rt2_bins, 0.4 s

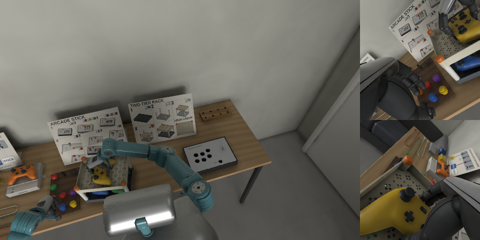R 586 21 174, 0 -3 -100, 58 81 -2, 61, tips 15 8 124, 21 84 125, 4 84 126. L 491 260 241, 0 -1 -100, -96 30 -1, 34, tips 15 -22 124, 21 -71 125, 4 -71 125. Base. Camera -130 20 1207, 52 -41 -75, -65 -76 -3

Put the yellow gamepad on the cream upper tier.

0 128 128 128 128 128 128 78 128 114 129 128 138 128 128 135 128 128 128 128 128 128 128 165 128 128 128 128 128 128 128 128 128 128 128 128
